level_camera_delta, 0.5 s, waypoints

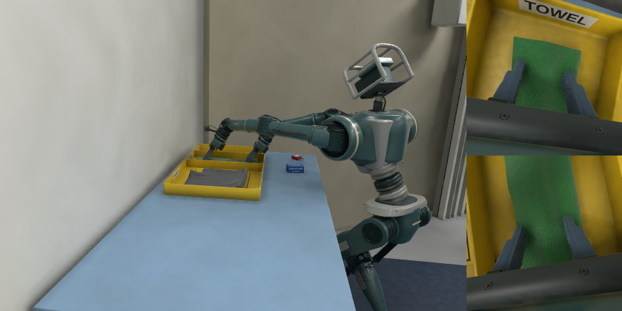R 91 520 1841, -58 82 4, 10 2 100, 50. L -128 520 1868, -55 83 6, 10 0 99, 50. Base. Camera 555, 1 26 96, 100 -2 0

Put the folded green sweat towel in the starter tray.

R553382506501500502500 L536374468500500499500 B500500500
